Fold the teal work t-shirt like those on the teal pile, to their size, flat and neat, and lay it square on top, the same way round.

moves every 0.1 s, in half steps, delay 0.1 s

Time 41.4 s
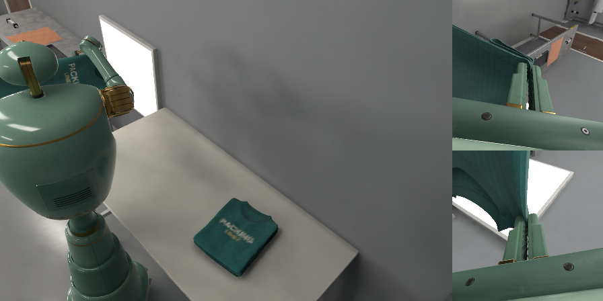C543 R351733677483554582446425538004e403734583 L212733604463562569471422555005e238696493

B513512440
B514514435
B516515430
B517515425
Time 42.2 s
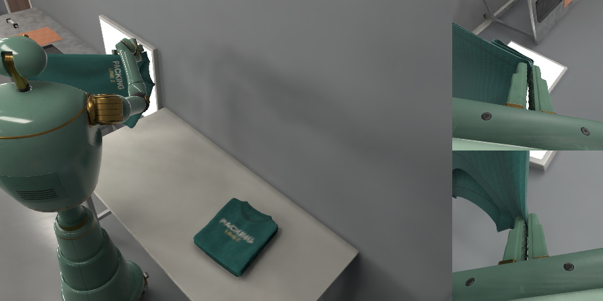C543 R411733676515554583464425556004e423734569 L255733661493562578494422562005e236696549

B520517413
B520518412
B520518411
B520518412
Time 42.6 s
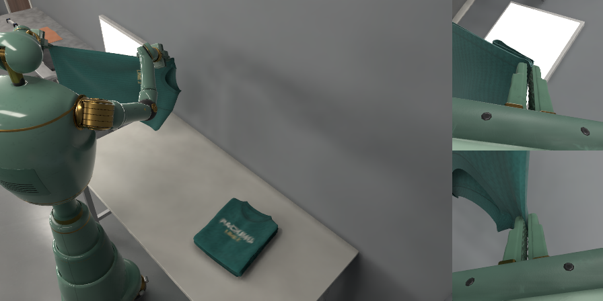C543 R447733663535554576479425563004e432734556 L292733687512562577510422562005e246696584

B520517414
B519517416
B519516419
B518516422
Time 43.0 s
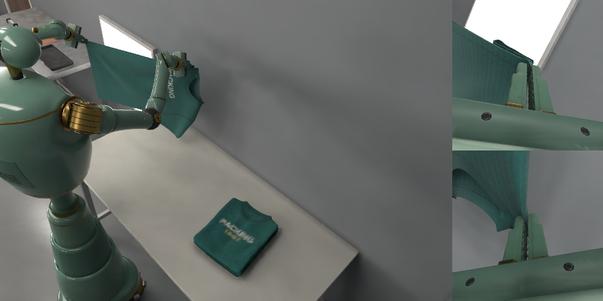C543 R479733641553554565496425566004e438734542 L335733703531562572525422557005e265696614

B517515426
B515514431
B514513436
B513512441
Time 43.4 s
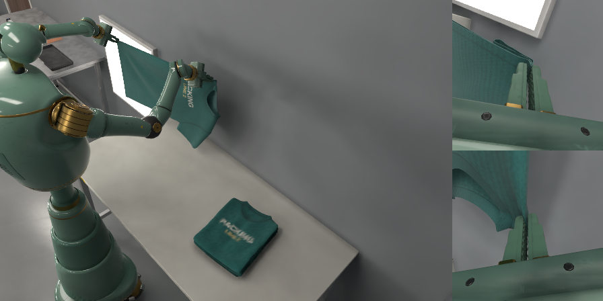C543 R501733617566554552510425566004e440734528 L374733708546562563536422551005e286696637

B512511447
B511510454
B509509461
B507507468
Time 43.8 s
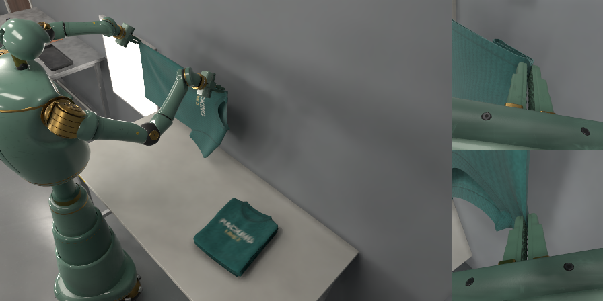C543 R514733596573554541520425563004e440734518 L403733707555562556544422544005e305696649

B505505475
B504503482
B502502490
hold
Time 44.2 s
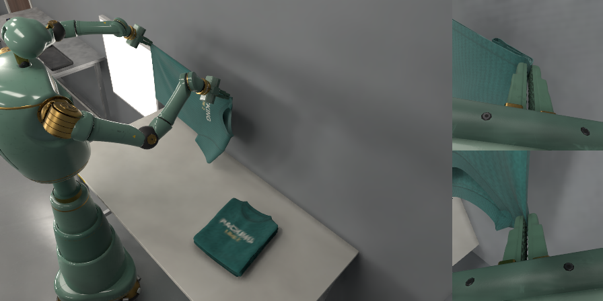C543 R519733585576554535525425561004e439734513 L416733704559562551547422541005e314696655

hold
hold
hold
hold
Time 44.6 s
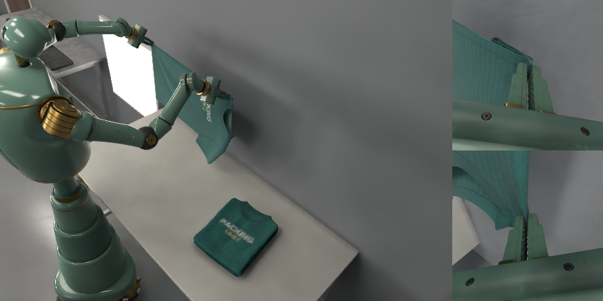C543 R519733585576554535525425561004e439734513 L417733704560562551547422541005e315696655

hold
hold
hold
hold
